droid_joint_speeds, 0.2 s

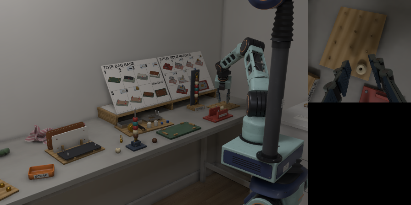R joints 56 55 23 67 -45 39 -130, 538 -557 77, 20 -43 -88, -92 -40 -1, 40. Torso joints 330. Base. Camera -505 1171 677, 66 -69 -30, -72 -69 -1

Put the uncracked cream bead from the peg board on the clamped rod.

[-0.06, 0.07, -0.10, 0.10, -0.08, -0.18, 0.15, 0.71, 0.000, 0.000, 0.000, 0.00]
